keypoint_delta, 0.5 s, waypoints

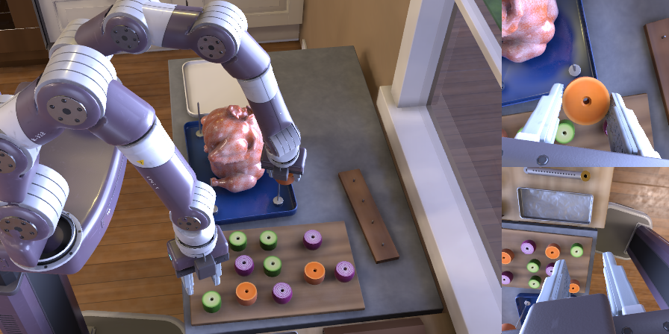R -89 1061 641, 0 100 0, -92 0 -39, 40. L 81 1211 1025, 8 93 36, 98 0 -21, 49. Base. Camera 2195, 0 76 65, 100 0 0

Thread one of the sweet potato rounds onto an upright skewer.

R500500500 L488511538497498502506499500 B500500500
